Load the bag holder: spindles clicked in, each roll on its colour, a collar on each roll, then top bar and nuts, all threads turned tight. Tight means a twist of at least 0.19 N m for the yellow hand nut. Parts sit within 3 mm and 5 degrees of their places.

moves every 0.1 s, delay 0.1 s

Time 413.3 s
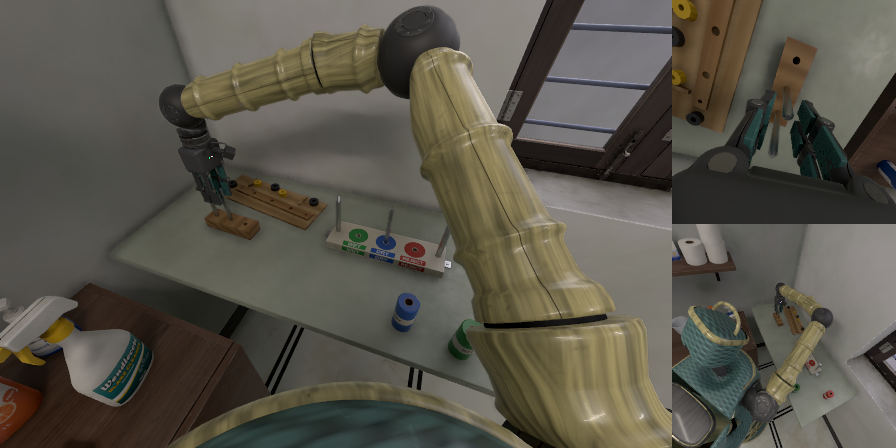C544 R418610396500600500465500406032e529522362 E487544

hold
hold
R500498500
R500488499
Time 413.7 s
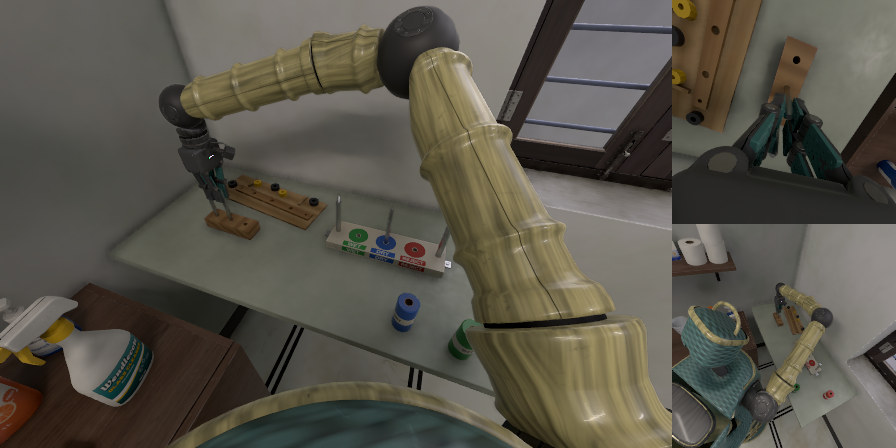C544 R418610396500600500465500406009e529522362 E487544

R501475499e504490496
R503461499e507485494
R508453499e511480492
R520454497e522478492
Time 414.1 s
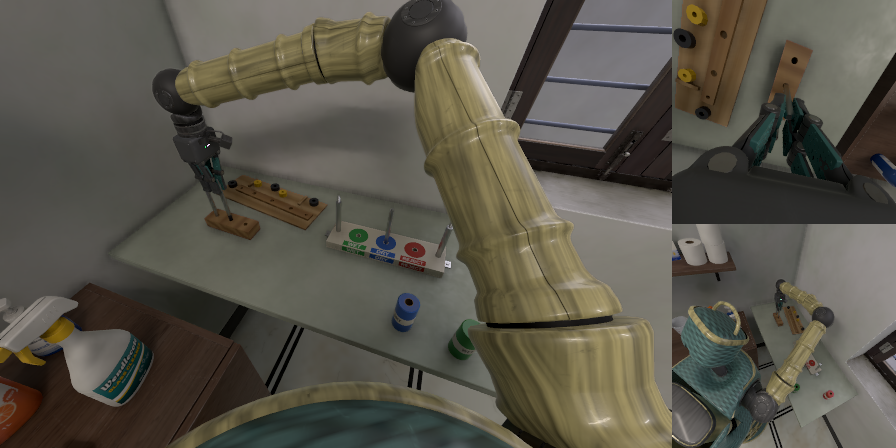C544 R418600395500600500466500406009e531518361 E487544

R533461494e534479493
R542469493e542481493
R547475493e546483493
R549480492e548486492
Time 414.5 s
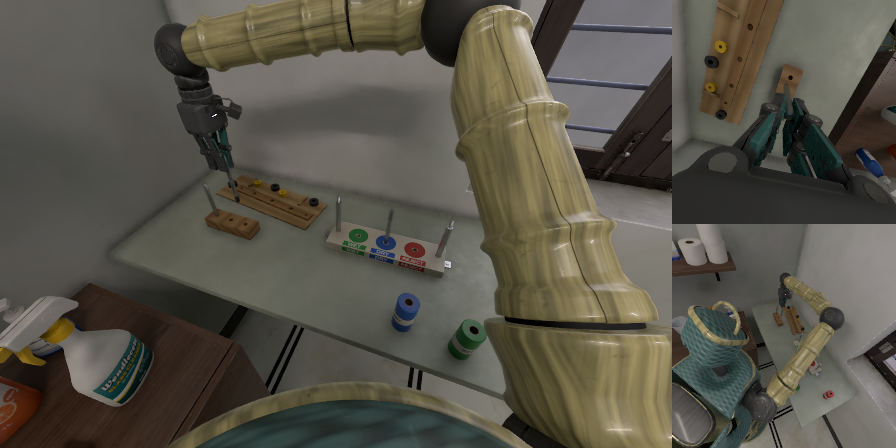C544 R431583393500600501465501406009e544509357 E487544

R550482492e549489491
R551485492e549492490
R552487492e549494489
R552489492e550496488
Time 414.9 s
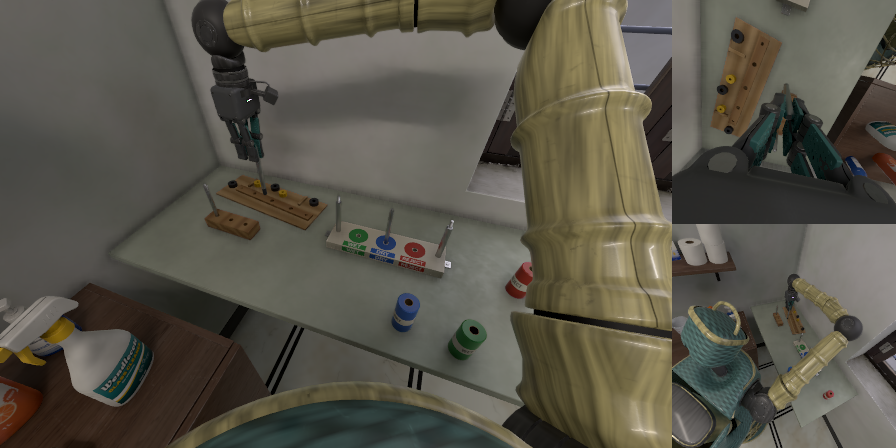C544 R452575390499600501465501406009e566503353 E487544

R552489492e549498487
R552489492e549500485
R552490491e548502483
R553490491e548503482
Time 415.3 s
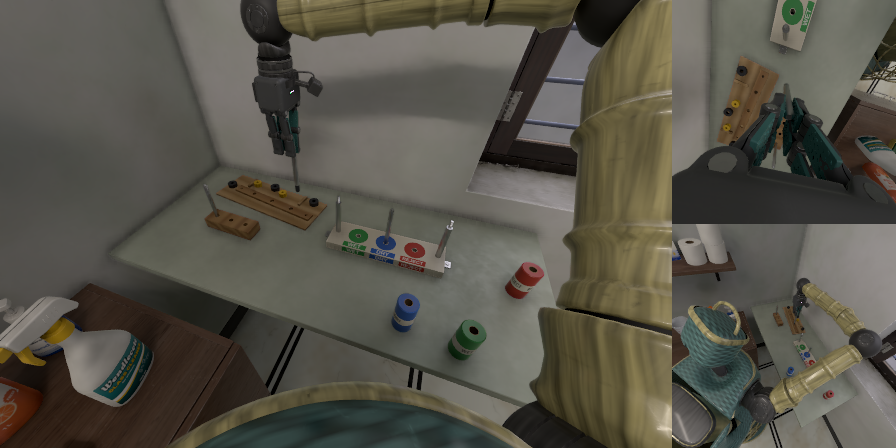C544 R475570386499600501465500406009e588502347 E487544

R552493492e547506482
R549506493e544512485
R543523494e539517489
R532538495e529520495
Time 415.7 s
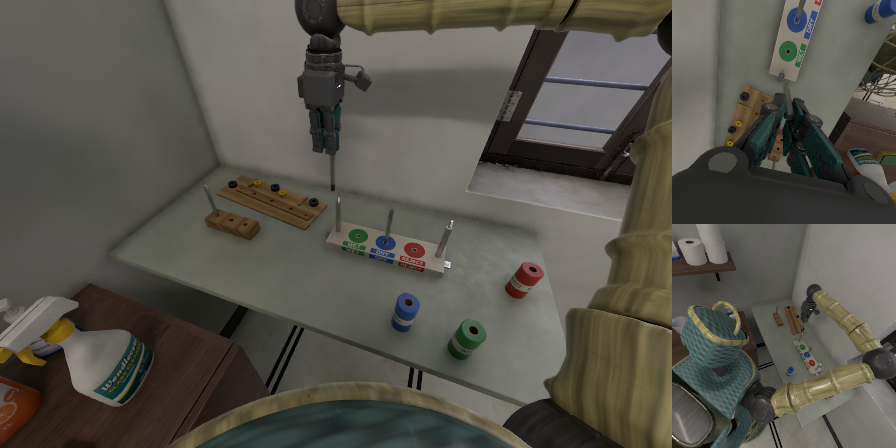C544 R497568383499600501466500406009e609506339 E487544

R520547497e519521501
R511551498e510520506
R505548499e505518509
R503539499e502514508
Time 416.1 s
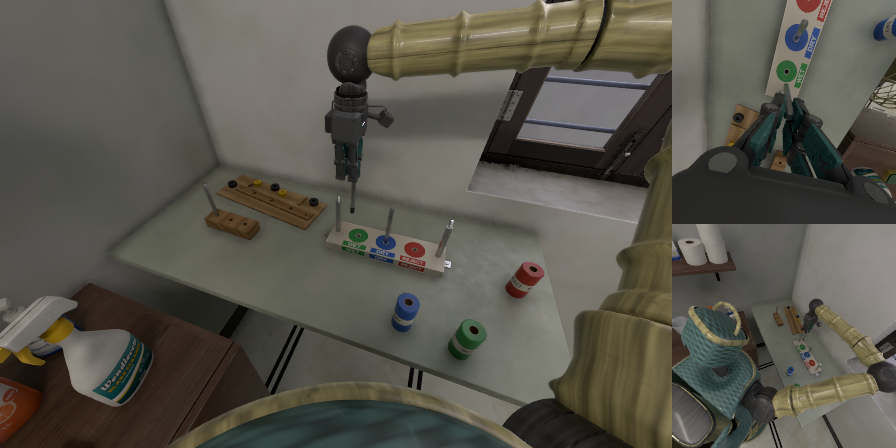C544 R507587381500600500466500406009e618514339 E487544

R501527499e501509505
R500513500e500505503
R499504499
hold
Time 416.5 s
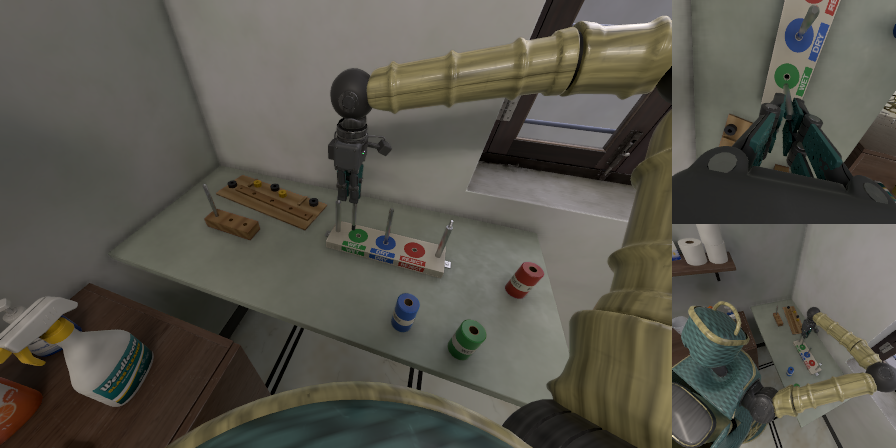C544 R508600381500600500466500406009e619519341 E487544

hold
R505504499
R510509499
R510511499
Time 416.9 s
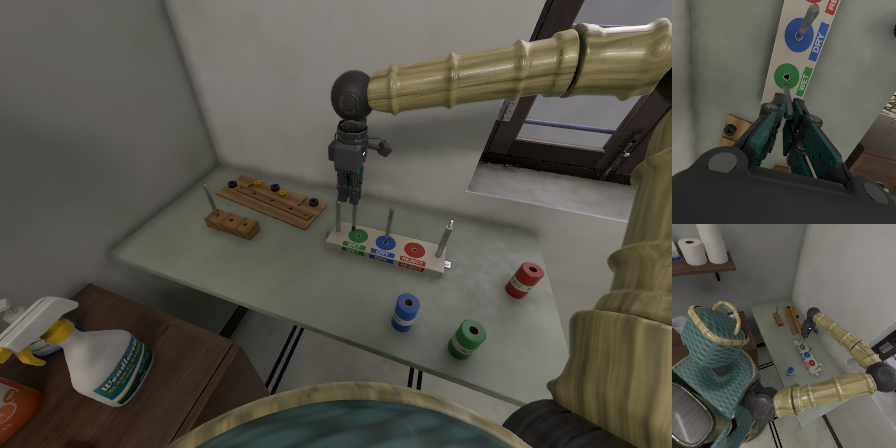C544 R509601381500600500466500406009e620519341 E487544

R506512499
R502514499
R500515500
R499514500e499507504
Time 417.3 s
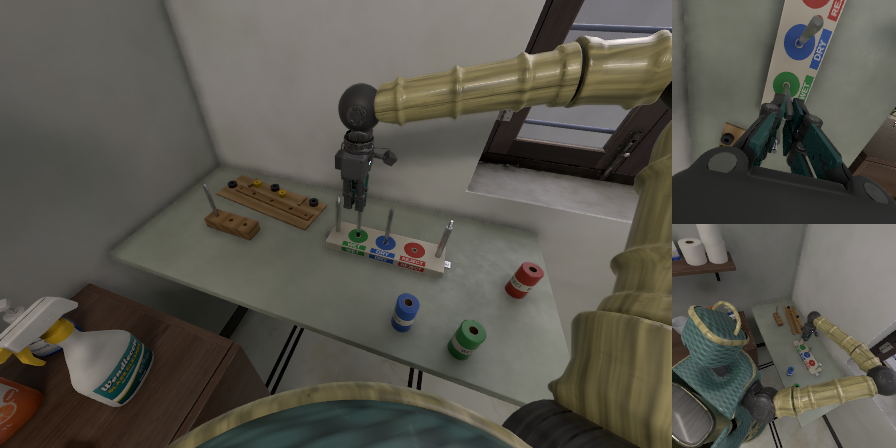C544 R512607380500600500465500406009e622522341 E487544

R500513499e500508504
R500513499
R500516500
hold
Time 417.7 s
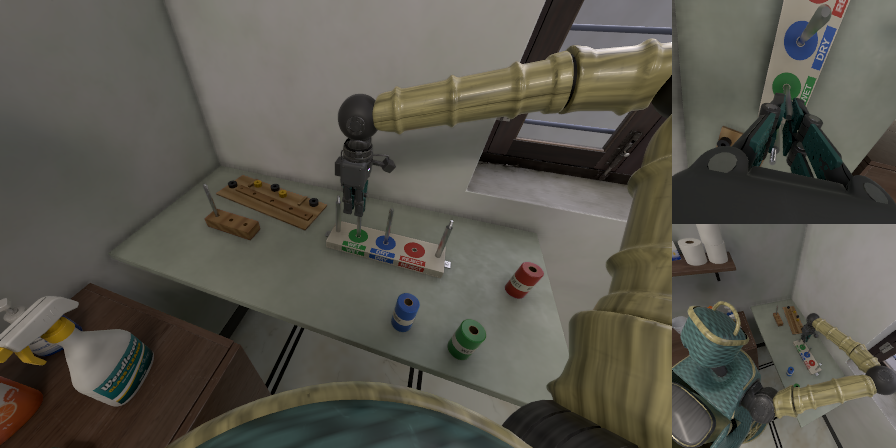C544 R512610381500600500465501406009e621523343 E487544

R501516501
hold
hold
R501511500
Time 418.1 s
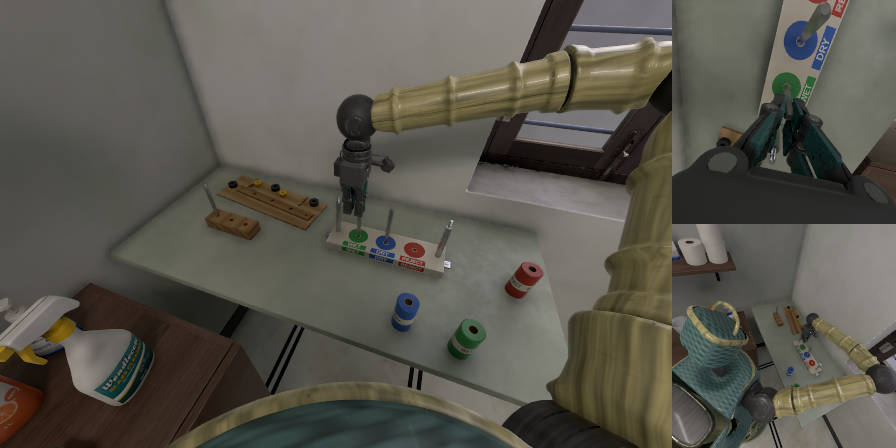C544 R511610381501600500465500406009e621523343 E487544

R500506501
R500502501
R499499500
R499498499
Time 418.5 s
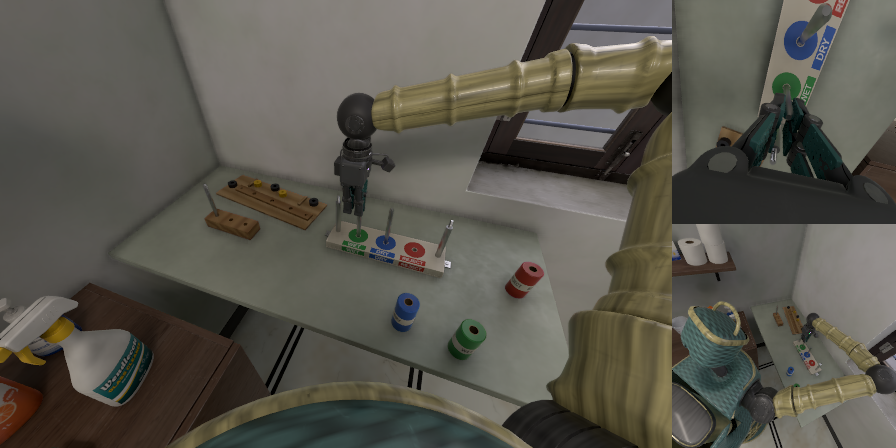C544 R512610380501600499465500406009e621523342 E487544

hold
hold
hold
R499492500
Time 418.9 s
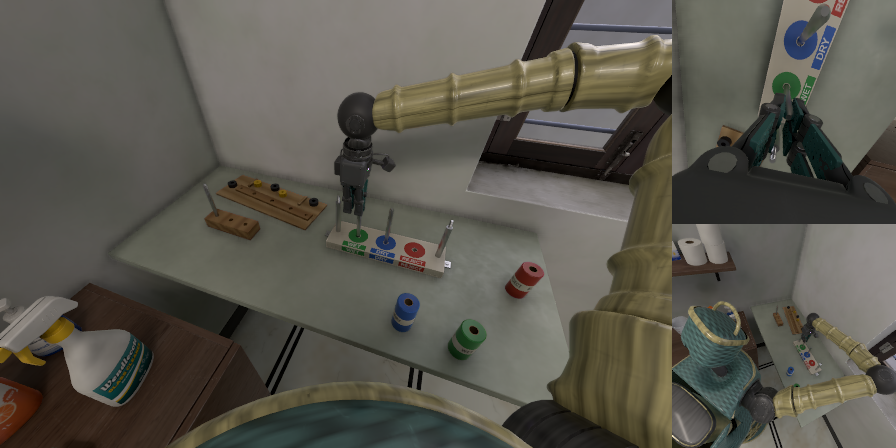C544 R511609380500600500466500406009e621522342 E487544

R499485500e502498497
R498482500e501496497
R496482501e498494498
R492486503
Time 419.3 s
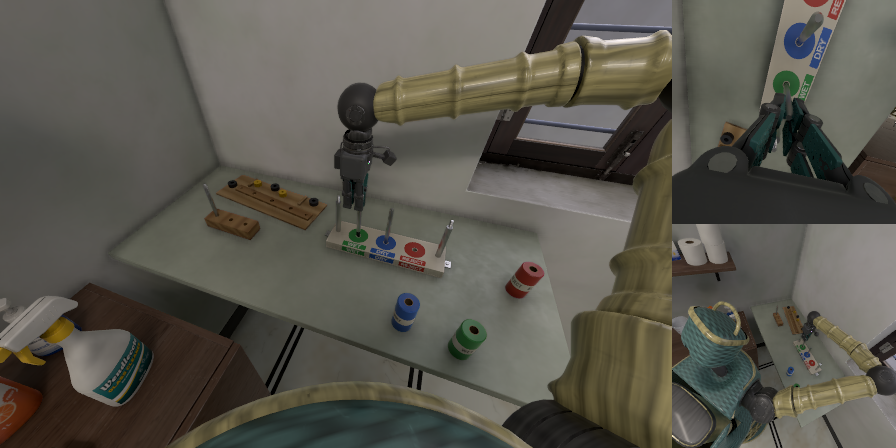C544 R511604380500600500466500406009e622521341 E487544

R490492504
R492496503
R497499500
hold
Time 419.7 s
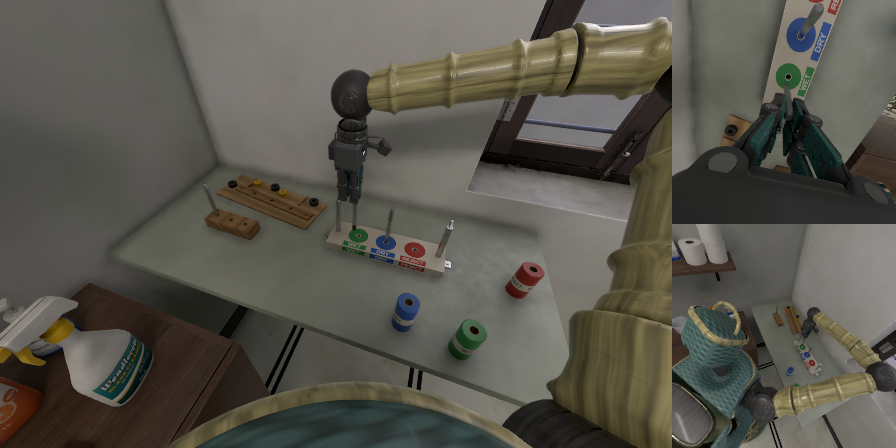C544 R508600382500600500466500406009e619519342 E487544

hold
R505504498
R509509496
R509512496501500501500
